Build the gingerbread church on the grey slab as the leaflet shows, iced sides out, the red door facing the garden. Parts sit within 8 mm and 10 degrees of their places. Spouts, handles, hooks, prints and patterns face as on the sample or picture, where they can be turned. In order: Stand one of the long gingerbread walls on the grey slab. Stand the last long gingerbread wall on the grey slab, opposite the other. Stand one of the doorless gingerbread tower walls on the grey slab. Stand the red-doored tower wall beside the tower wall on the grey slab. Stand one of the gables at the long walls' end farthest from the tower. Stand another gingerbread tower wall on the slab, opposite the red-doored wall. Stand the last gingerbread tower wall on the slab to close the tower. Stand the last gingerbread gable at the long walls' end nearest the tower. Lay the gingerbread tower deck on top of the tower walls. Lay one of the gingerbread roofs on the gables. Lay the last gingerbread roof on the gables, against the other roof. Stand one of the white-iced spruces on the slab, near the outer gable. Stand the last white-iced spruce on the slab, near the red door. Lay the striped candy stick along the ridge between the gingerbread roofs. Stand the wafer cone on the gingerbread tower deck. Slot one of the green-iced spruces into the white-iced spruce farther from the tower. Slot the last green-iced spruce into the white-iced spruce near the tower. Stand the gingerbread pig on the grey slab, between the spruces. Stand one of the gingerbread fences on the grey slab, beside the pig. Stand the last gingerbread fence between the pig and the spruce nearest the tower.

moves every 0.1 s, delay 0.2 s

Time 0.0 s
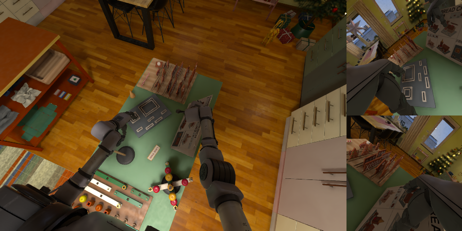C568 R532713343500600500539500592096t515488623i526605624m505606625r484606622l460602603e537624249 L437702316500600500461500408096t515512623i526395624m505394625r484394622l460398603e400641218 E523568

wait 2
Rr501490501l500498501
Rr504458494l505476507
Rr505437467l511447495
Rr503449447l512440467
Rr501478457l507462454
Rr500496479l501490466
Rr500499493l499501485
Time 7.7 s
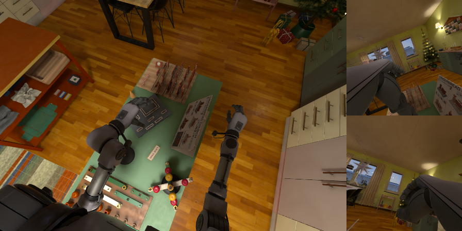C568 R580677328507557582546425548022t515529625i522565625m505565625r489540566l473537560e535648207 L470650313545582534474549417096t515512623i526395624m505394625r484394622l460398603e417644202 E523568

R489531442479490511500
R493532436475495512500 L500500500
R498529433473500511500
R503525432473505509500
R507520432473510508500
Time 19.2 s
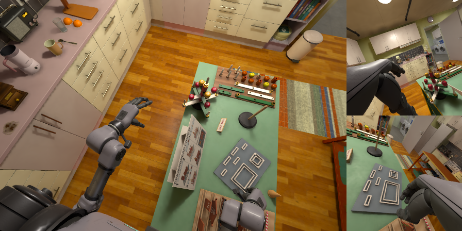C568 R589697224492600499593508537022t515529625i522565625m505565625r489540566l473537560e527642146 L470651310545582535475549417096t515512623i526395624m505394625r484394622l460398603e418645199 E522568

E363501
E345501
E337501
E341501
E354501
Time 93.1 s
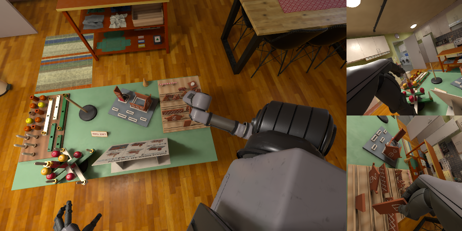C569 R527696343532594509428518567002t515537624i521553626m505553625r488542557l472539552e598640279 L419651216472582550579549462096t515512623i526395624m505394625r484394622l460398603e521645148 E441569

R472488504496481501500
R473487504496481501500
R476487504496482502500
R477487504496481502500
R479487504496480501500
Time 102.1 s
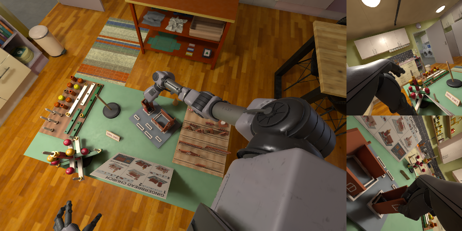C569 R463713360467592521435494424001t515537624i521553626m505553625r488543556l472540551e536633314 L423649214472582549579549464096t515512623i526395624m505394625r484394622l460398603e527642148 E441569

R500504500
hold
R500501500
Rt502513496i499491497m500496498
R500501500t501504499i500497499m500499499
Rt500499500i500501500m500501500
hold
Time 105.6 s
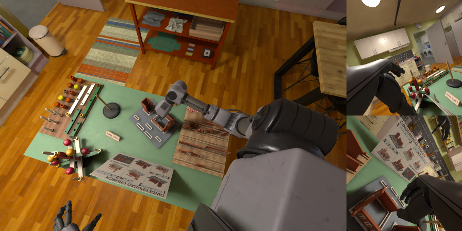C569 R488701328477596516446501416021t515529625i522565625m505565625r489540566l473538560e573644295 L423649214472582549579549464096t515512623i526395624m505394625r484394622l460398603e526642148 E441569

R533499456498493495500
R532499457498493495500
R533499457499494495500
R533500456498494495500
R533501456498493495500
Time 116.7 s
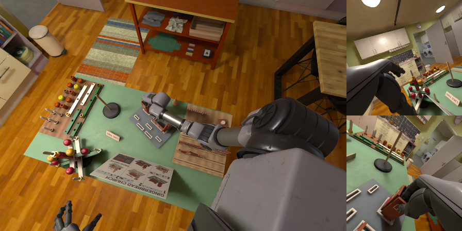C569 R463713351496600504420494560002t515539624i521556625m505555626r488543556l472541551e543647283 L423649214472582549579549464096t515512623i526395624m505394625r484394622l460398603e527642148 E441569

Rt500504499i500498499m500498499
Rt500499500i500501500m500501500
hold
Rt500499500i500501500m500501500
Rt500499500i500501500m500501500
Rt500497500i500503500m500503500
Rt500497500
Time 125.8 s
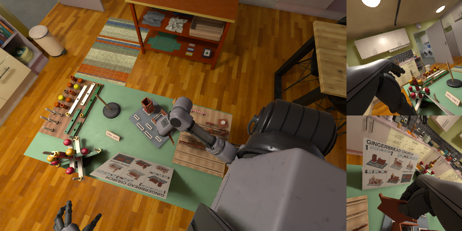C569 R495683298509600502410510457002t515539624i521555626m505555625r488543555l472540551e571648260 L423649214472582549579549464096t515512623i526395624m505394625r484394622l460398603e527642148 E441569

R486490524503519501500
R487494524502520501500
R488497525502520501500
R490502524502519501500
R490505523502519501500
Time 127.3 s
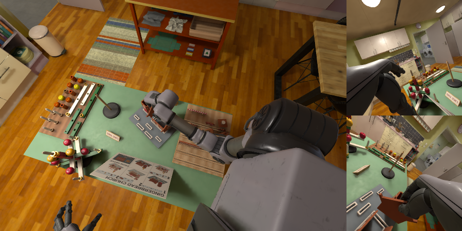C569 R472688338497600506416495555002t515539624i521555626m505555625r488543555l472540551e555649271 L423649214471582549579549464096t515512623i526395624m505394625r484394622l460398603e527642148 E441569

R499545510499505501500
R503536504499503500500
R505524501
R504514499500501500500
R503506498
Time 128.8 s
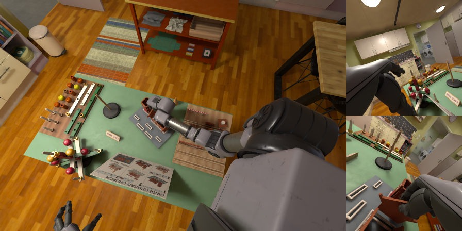C569 R470713345495600505424493565002t515539624i521555626m505555625r488543555l472540551e551649276 L423649214472582549579549464096t515512623i526395624m505394625r484394622l460398603e527642148 E441569

R501500498499500500500
R501500497499500500500
R502500497
R504500496
R505501496
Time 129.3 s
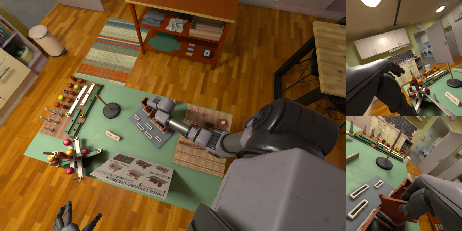C569 R470713343495600503424494565002t515539624i521555626m505555625r488543555l472540551e552649276 L423649214472582549579549464096t515512623i526395624m505394625r484394622l460398603e527642148 E441569

R504501496
R503502497
R502502498
R501503499
R499503500t503516494i499489496m500494497
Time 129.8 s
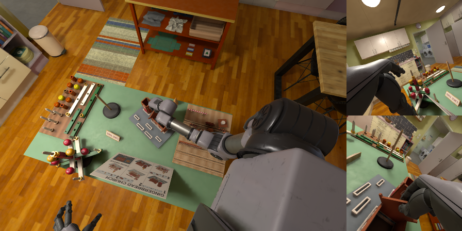C569 R473714342495600503424495565002t515539624i521555626m505555625r488543555l472540551e554649274 L423649214472582549579549464096t515512623i526395624m505394625r484394622l460398603e527642148 E441569

R499504500
R500505500
R501506500
R500506501
R500505501
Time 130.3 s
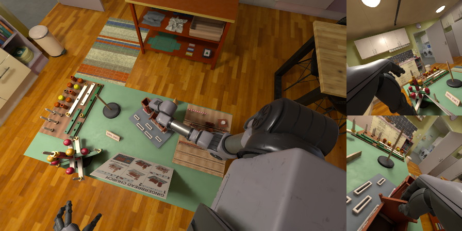C569 R473716341495600503424495565002t515539624i521555626m505555625r488543555l472540551e553649274 L423649214472582549579549464096t515512623i526395624m505394625r484394622l460398603e527642148 E441569

R500504500
hold
hold
R500501499
hold
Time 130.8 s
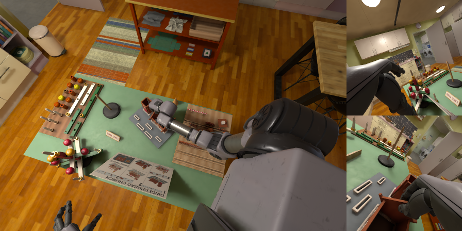C569 R472718342495600503424494565002t515539624i521555626m505555625r488543555l472540551e553649274 L423649214472582549579549464096t515512623i526395624m505394625r484394622l460398603e527642148 E441569

hold
R500501500t502512496i499492497m500495498
Rt501504499i500497499m500498499
Rt500499500i500501500m500501500
hold
Rt500499500i500501500m500501500
Ri500501500m500501500
Rt500497500i500503500m500503500
Rt500497500i500503500m500503500
Rr500500501l500500501
Ri500502500r500499505l500499504
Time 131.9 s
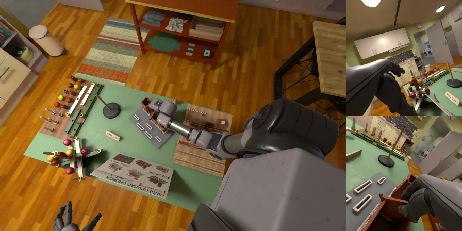C569 R473718342495600503424495565008t515535624i521558626m505558625r488543555l472540551e553649274 L423649214472582549579549464096t515512623i526395624m505394625r484394622l460398603e527642148 E441569

Ri500501499l500499504
Ri500500499r500499505l500499505
Rr500499505l500499504
Rr500499505l500499504
R500499500r500499504
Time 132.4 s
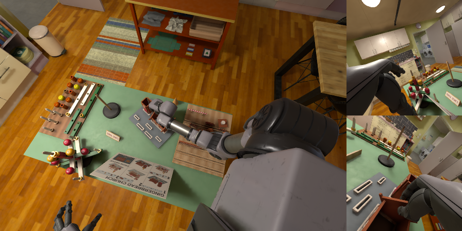C569 R472718342495600503424495565011t515534624i522560625m505560625r488542561l473539556e553649274 L423649214472582549579549464096t515512623i526395624m505394625r484394622l460398603e527642148 E441569

R500496500
R500492500
R500486500
R501482500
R503480499500499500500
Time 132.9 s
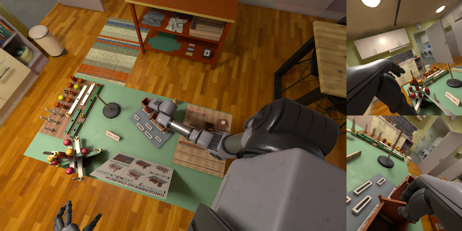C569 R472716342495600503424495565011t515534624i522560625m505560625r489540566l473538559e553649274 L423649214472582549579549464096t515512623i526395624m505394625r484394622l460398603e527642148 E441569

R507480497500496499500
R516483494500492499500
R524488492500488498500t500498500i500502500m500502500
R534492490500484498500t500495500i500505500m500506500
R540494488500482498500t500491500i501508500m500509500
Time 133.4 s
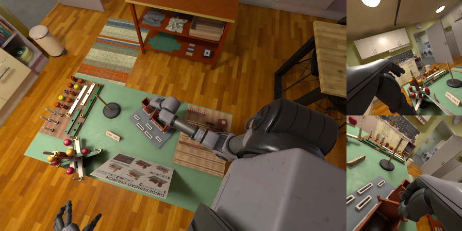C569 R477706340496600503419495559012t515534624i522560625m505560625r489540566l473538559e559649273 L423649214472582549579549464096t515512623i526395624m505394625r484394622l460398603e527642148 E441569

R547497489499480498500t500489500i501510500m500510500
R549500491499480498500i501508500m500508500
R551504493499480498500
R550508494499480499500
R549513496499480499500
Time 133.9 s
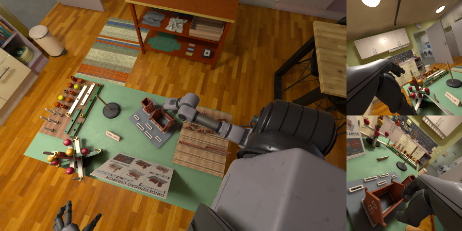C569 R500704335499600503404498529035t515522624i523572625m505572625r489540566l473538559e585644279 L423649214472582549579549464096t515512623i526395624m505394625r484394622l460398603e526642147 E441569

R547515497499480499500
R544518499499481499500
R542520501498481498500
R544521502498480499500
R544519502498480500500
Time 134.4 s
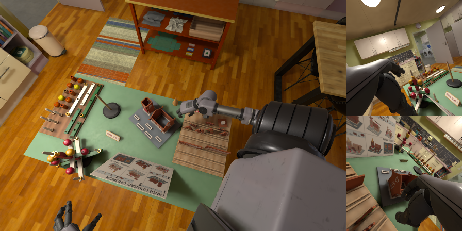C569 R524712333501600502400501493037t515521624i523573625m505573625r489540566l473538559e607629294 L423649214472582549579549464096t515512623i526395624m505394625r484394622l460398603e526642147 E441569

R547516503499480500500
R548512503499480501500
R550506502499480503500
R552501500500481504500
R553497498501481504500
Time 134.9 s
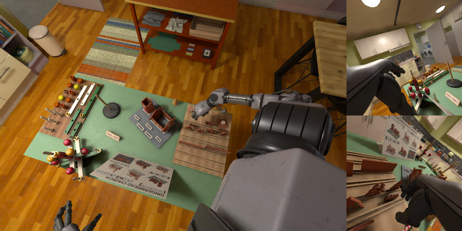C569 R549720335500600500409500458037t515521624i523573625m505573625r489540566l473538559e613618307 L423649214472582549579549464096t515512623i526395624m505394625r484394622l460398603e527642148 E441569

R554496496501480504500
R549498495501480503500
R545502494501480501500
R538509493501480499500
R531515494500482497500
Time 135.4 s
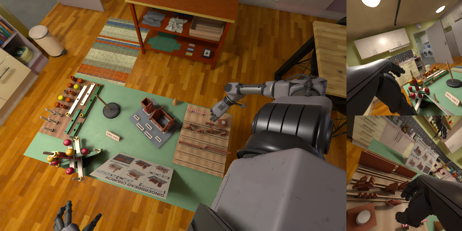C569 R576719333493600501430496429037t515521624i523573625m505573625r489540566l473538559e617605315 L423649214472582549579549464096t515512623i526395624m505394625r484394622l460398603e526642147 E441569

R523518494500485495500
R517518495500488495500
R509515497500493496500
R504511498500497498500
R501506499500499499500
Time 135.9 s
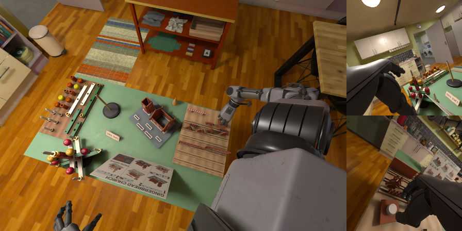C569 R590727331498600500451499413037t515521624i523573625m505573625r489540566l473538559e615612311 L423649214472582549579549464096t515512623i526395624m505394625r484394622l460398603e527642148 E441569

hold
hold
hold
hold
R501504501500499500500
R502509501500498500500t500502500i500499500m500498500
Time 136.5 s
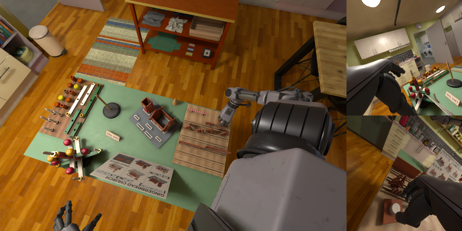C569 R590729330500600500453500412037t515521624i523573625m505573625r489540566l473538559e613616309 L423649214472582549579549464096t515512623i526395624m505394625r484394622l460398603e527642148 E441569

R501514500t500504500m500499500
R501516500500499499500t501508499i500497500m500497499r500500498l500500499
R500514500t500503500i500498500m500498500r500499500l500499500
R500509500t500504500i500496500m500496500
R501504500t500498500i500496500m500496500r500500501l500500501
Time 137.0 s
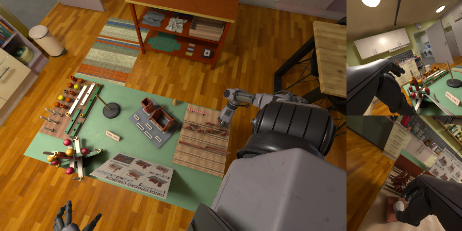C569 R591734331500600500454500411032t515525624i523571625m505572625r489540566l473538559e608622307 L423649214472582549579549464096t515512623i526395624m505394625r484394622l460398603e527642148 E441569

Ri500496500m500496500
Ri500496500m500496500
Ri500496500m500496500
Rt500499500i500496500m500496500
Ri500500501m500496500
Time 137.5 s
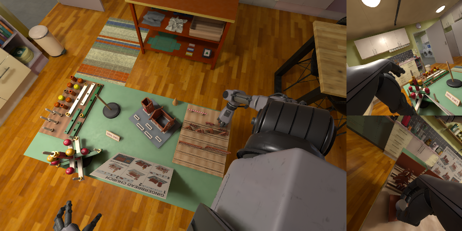C569 R591737331501600500455500411026t515525624i522566625m505566625r489540566l473538560e606624307 L423649214472582549579549464096t515512623i526395624m505394625r484394622l460398603e527642148 E441569

R500497500i500501500m500496500
R500493500t500503500i500498500m500499500
R500486501t500508499i500495499m500498499r500500499l500500498
R499481501t500509498r500500497
R494478503501502502500t501509498i500496498m500497498l500500497
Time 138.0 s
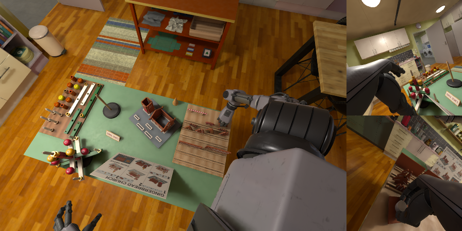C569 R591735331501600500455500411025t515523624i522564626m505562626r489540566l473538560e607623307 L423649214472582549579549464096t515512623i526395624m505394625r484394622l460398603e527642148 E441569

R487475505501504503500t501509498i500495498m500496498r500500497
R476472508501508503500t501509498m500495498r500500497l500500498
R465471509500510504500l500500498
R456473511499511504500r500500497l500500498
R452477512498511502500t501510498l500500498
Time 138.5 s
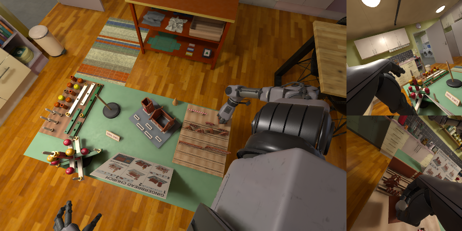C569 R585723333498600502449500414022t515525624i522563625m505562625r489540562l473538556e616610312 L423649214472582549579549464096t515512623i526395624m505394625r484394622l460398603e527642148 E441569

R448481514498511500500t501512498i500494499m500495498r500501497l500501498
R446483515498511499500t501510498l500501498
R447486512499510499500t501509498i500495499r500501498l500501498
R445487510499510499500t501508498m500496498r500501498l500501498
R444488508500510499500
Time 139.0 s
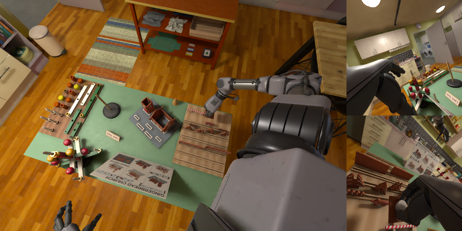C569 R560712339496600500433497425022t515526624i522563626m505562625r488541558l473538553e613605319 L423649214472582549579549464096t515512623i526395624m505394625r484394622l460398603e527642148 E441569

R445489507501510499500t501509498r500501499l500501499
R444490507501510499500
R445491508501510499500r500501500
R444491509501510499500
R445492509501509499500t501510498
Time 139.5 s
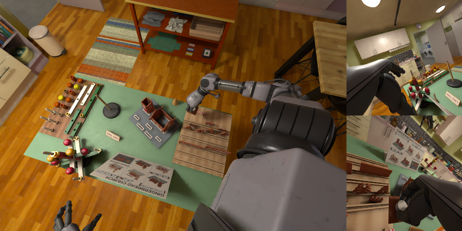C569 R531705343499600500421499439022t515525624i522563625m505562625r488542556l472540551e604618316 L423649214471582549579549464096t515512623i526395624m505394625r484394622l460398603e527642148 E441569

R445492509501508500500t501509498
R443492509500508500500t501510498
R444493509500508499500t501511497i500494498m500495498
R444493509501508499500t501513497
R445494510501508500500i499493498m500494498
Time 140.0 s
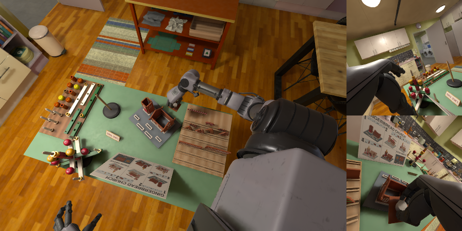C569 R502701347500600500412500452022t515525624i522563625m505562625r488543556l472540551e581635311 L423649214471582549579549464096t515512623i526395624m505394625r484394622l460398603e527642148 E441569

R444494512501508500500
R445496513501507500500
R449497512501506501500t502513497
R459501510500505501500
R468504507500504501500
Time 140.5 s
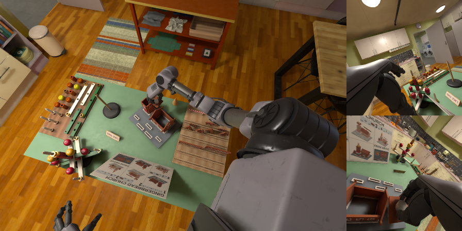C569 R472698353501600500406501465022t515526624i522563625m505562625r488543556l472540551e550640308 L423649214471582549579549464096t515512623i526395624m505394625r484394622l460398603e527642148 E441569

R480506504
R491507501
R498505501t501511497i500494498m500495498
Rt501509498i500495498m500496498
hold
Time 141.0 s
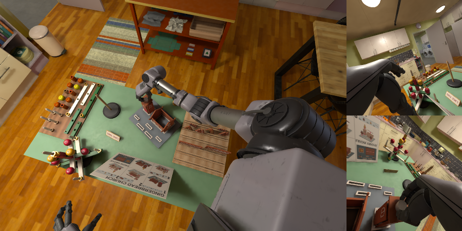C569 R458700356500600500405500470022t515526624i522563625m505562625r488543556l472540551e534636308 L423649214471582549579549464096t515512623i526395624m505394625r484394622l460398603e527642148 E441569

Ri500496499
hold
hold
hold
hold
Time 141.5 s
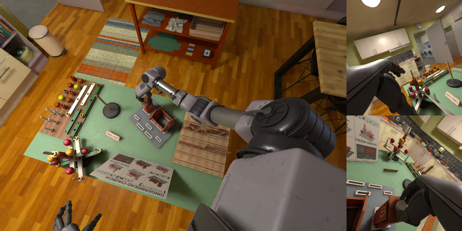C569 R458701356500600500405500470022t515526624i522563625m505562625r488543556l472540551e534636308 L423649214472582549579549464096t515512623i526395624m505394625r484394622l460398603e527642148 E441569

hold
R500502500498500501500
R499503501496500501500
R499504502
R499505501
R500506499
R500505500
